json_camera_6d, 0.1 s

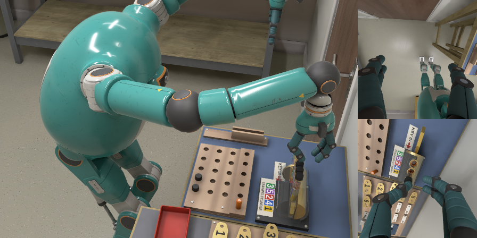R 320 90 1143, 6 76 65, 98 -17 10, 20, tips 0 -19 145, 12 18 147, -12 18 147. L 312 -299 1541, 0 76 65, -22 63 -74, 126, tips 0 75 145, 12 -74 147, -12 -74 147. Base. Camera 974, 0 -76 -65
{"right": {"position": [0.320, 0.090, 1.143], "rotation": [-0.183, -0.633, 0.752, 0.981, -0.167, 0.098], "gripper": 0.020, "thumb": [0.000, -0.019, 0.145], "index": [0.012, 0.018, 0.147], "middle": [-0.012, 0.018, 0.147]}, "left": {"position": [0.312, -0.299, 1.541], "rotation": [0.975, 0.146, -0.166, -0.221, 0.632, -0.743], "gripper": 0.126, "thumb": [0.000, 0.075, 0.145], "index": [0.012, -0.074, 0.147], "middle": [-0.012, -0.074, 0.147]}, "base": [0.000, 0.000, 0.000]}

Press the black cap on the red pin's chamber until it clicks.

{"right": {"position": [0.320, 0.095, 1.147], "rotation": [-0.182, -0.633, 0.752, 0.981, -0.168, 0.097], "gripper": 0.020, "thumb": [0.000, -0.019, 0.146], "index": [0.012, 0.017, 0.146], "middle": [-0.012, 0.017, 0.147]}, "left": {"position": [0.312, -0.299, 1.541], "rotation": [0.975, 0.146, -0.166, -0.221, 0.632, -0.743], "gripper": 0.126, "thumb": [0.000, 0.075, 0.145], "index": [0.012, -0.074, 0.147], "middle": [-0.012, -0.074, 0.147]}, "base": [0.000, 0.000, 0.000]}
